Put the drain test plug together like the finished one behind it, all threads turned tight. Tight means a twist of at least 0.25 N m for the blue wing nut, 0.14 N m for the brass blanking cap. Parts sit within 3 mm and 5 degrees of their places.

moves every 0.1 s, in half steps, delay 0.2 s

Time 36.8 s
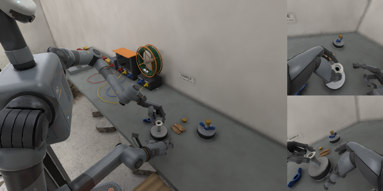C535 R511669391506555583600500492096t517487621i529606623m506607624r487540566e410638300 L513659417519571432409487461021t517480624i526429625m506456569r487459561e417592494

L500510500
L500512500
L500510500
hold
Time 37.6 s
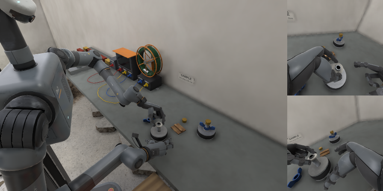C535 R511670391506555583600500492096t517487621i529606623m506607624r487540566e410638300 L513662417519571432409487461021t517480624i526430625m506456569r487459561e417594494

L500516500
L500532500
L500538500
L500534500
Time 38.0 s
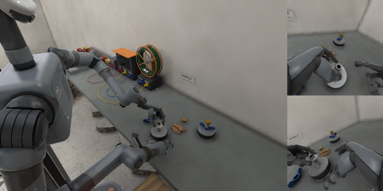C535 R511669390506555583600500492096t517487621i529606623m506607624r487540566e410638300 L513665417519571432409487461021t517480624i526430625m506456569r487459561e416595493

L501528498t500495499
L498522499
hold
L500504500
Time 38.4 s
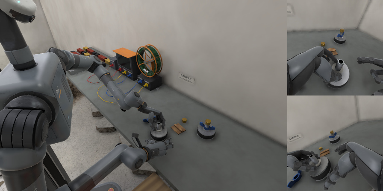C535 R511670391506555583600500492096t517487621i529606623m506607624r487540566e410638300 L513672417519571432409487461021t517480624i526430625m506456569r487459561e416601491

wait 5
L500500500t501497500i500502500
Lt500499500i500501500
L498500499t500501500i500499500
L497496501t500501500i500498500
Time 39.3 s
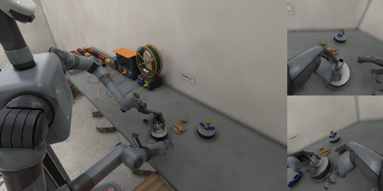C535 R511669391506555583600500492096t517487621i529606623m506607624r487540566e410638300 L513672417519571432409487461021t517480624i526430625m506456569r487459561e415602490

L497476507t500502500i500498500e500474513
L493452519t500503500i500497500e498452523
L487438549502504501500t500507500i501492500m500500502r500500502e483426536
L480438573504510500500t500510500i501489500m500500504r500501503e477408538
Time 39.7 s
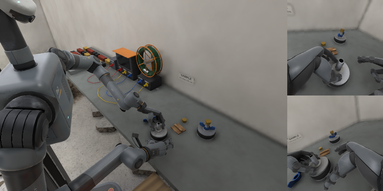C535 R511670391506555583600500492096t517487621i529606623m506607624r487540566e410638300 L512670417519571432409487461023t517482624i526428625m506456569r487459561e415600491

L487460563513530502500t500507500i501491500m500500505r500501504e506400525
R500500500 L498490541521550503500
L509504531527560500500r500500502
L511510528530566497500m500500501
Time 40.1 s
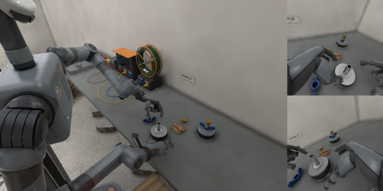C535 R511669391506555583600500493096t517487621i529606623m506607624r487540566e410638300 L509659429512574434405489470037t516491624i527417625m506457572r487460564e413582498

L510514525532570493500
L507514523532572489500
L503514521529574485500e554476466
L503516521528574483500e539500474
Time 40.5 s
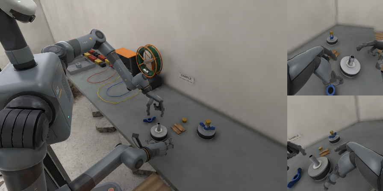C535 R511670390506555583600500492096t517487621i529606623m506607624r487540566e410638300 L510661435486587452402493516039t516492624i527416625m506457574r487460566e430563493

L501518521525572481500e530506479
L501516521520572476500
L502516519515570474500
L499516520513566473500
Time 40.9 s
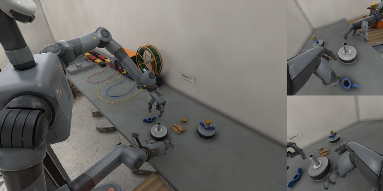C535 R511670390506555583600500492096t517487621i529606623m506607624r487540566e410639300 L510665441480596482424496564039t516492624i527416625m506457575r487460566e439561487

L497514516510556476500
L498510513504542482500
L498506508503526490500
L501502503502512496500
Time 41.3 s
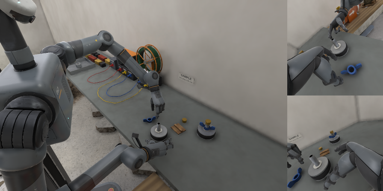C535 R511670390506555583600500492096t517487621i529606623m506607624r487540566e410639300 L511668446495600499462500593039t516492624i527416625m506457575r487460566e441566486

hold
L500500500
hold
hold
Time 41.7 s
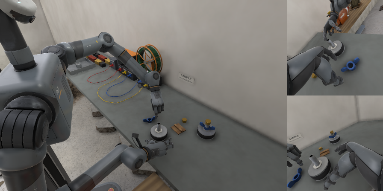C535 R511670390506555583600500492096t517487621i529606623m506607624r487540566e410639300 L511669447500600500475500597039t516492624i527416625m506457575r487460566e442567485

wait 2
Lt500502500i500497500m500500503
Lt500507501i501491501m500498517
Lt500514500i502484500m500480538
Lt501517498i502484498m500447544
Lt501513497i501489497m500445530
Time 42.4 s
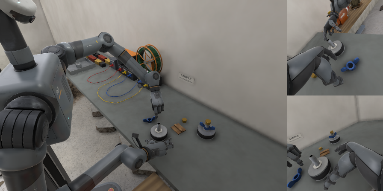C535 R511670390506555583600500492096t517487621i529606623m506607624r487540566e411639300 L511669447500600500474500597044t516495624i527412626m506457581r487460566e441567485

Lm500464511
Lm500481500
hold
hold
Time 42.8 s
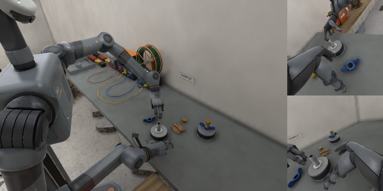C535 R511670390506555583600500492096t517487621i529606623m506607624r487540566e410639300 L511669447500600500474500597094t517511622i529398625m506402626r487460566e441567485

hold
hold
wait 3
L485510495t500489502i500502500m500504500
L467520491t500483502i499507500m500510500
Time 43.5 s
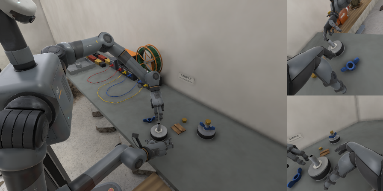C535 R511670390506555583600500492096t517487621i529606623m506607624r487540566e410639300 L511669447500600500474500597096t517513622i529398625m506393624r487460566e441567485

L456532490t500482501i499509499m500512500
L456536490t500487500m500512500
L466538492t500487500i499507499m500512500
L482534496i499511500m500512500
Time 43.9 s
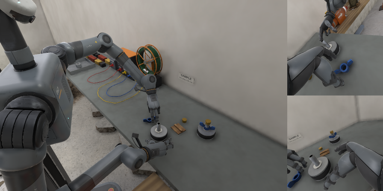C535 R511670390506555583600500492096t517487621i529606623m506607624r487540566e410639300 L504675445500600500474500597072t517495623i528408625m506404624r487460566e439568487

L493522497i499512500m500512500
Lt500496500i500501500m500499500
Lt500495500i500498500m500498500r500500498
Lt500502500i500501500m500501500r500500501
